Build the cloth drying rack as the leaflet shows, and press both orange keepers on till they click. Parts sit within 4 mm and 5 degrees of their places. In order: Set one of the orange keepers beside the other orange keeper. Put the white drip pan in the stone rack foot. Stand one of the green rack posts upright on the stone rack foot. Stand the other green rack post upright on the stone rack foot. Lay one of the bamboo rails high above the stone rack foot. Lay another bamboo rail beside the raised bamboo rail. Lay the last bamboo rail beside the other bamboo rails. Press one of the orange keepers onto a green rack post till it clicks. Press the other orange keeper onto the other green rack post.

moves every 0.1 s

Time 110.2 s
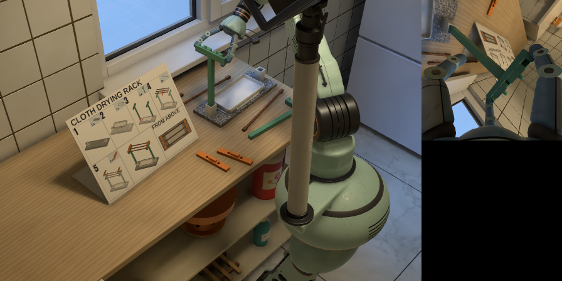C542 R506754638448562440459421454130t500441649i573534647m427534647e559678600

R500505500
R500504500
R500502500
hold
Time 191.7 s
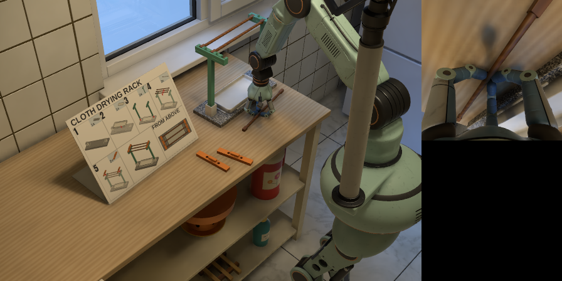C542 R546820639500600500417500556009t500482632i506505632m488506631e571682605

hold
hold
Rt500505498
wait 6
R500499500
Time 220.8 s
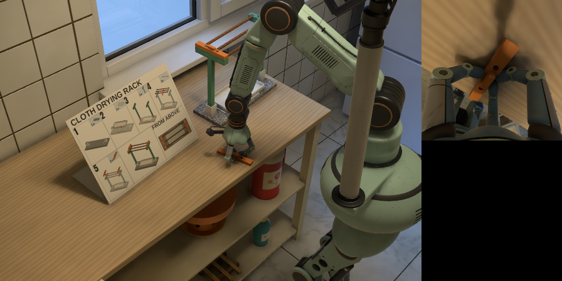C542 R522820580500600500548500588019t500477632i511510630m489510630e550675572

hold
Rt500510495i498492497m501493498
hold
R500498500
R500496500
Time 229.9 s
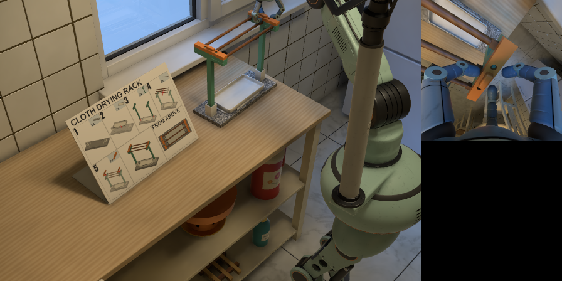C542 R551747690502600501565498576040t500469632i523514632m477514632e586679612

R501485495t500482515i514508513m486508513
R504475489t500476514i513507512
R509467480t500492508
R513466472
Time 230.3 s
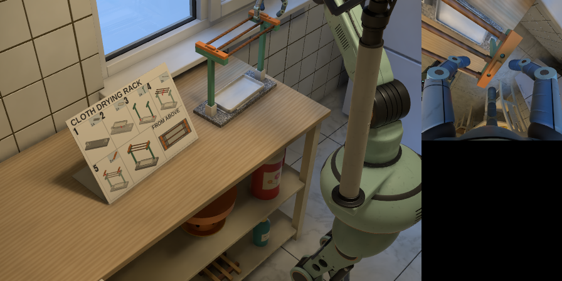C542 R552739687502600501565498576073t500449647i536521644m464521644e588671606

R517469464t500509498m499500501
R519474460
R519478459t500503498
R517483462
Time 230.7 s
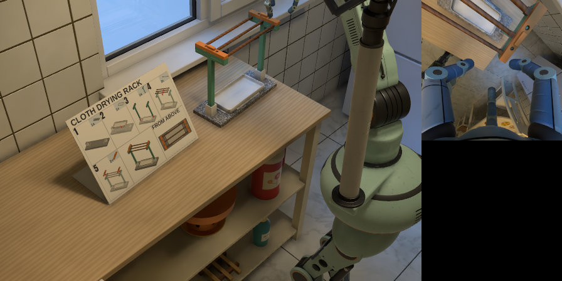C542 R559727671502600502565497576070t500456646i537522645m463522645e595654590

R514486467
R512489474
R508493483
R504496491
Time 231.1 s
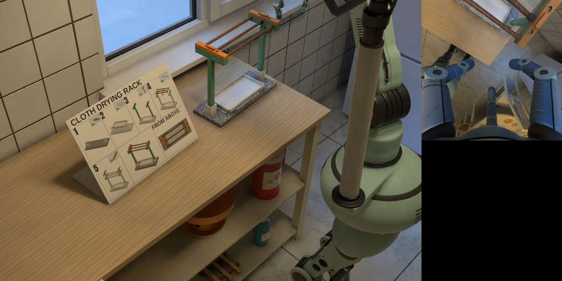C542 R566721657502600502565497576070t500457645i537522645m463522645e600646578

hold
hold
R500500500
hold
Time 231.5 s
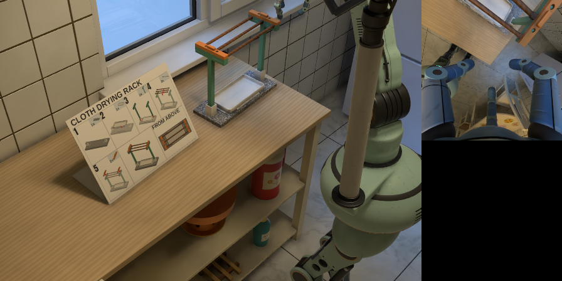C542 R566720656502600501565498576070t500457645i537522645m463522645e600646578

hold
hold
hold
hold
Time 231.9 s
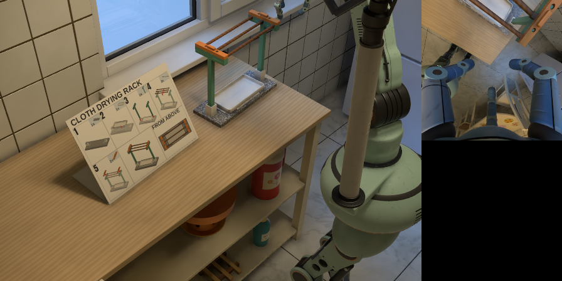C542 R566720656502600501565498576070t500457645i537522645m463522645e600646578

hold
hold
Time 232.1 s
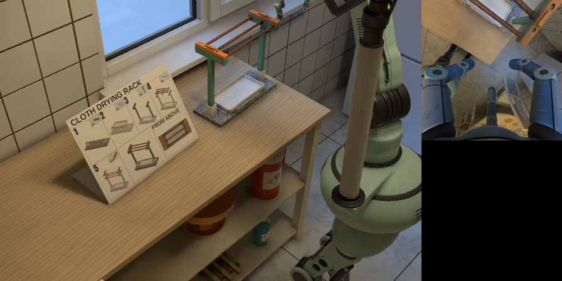C542 R566720656502600501565498576070t500457645i537522645m463522645e600646578

hold
hold
hold
hold
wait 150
done
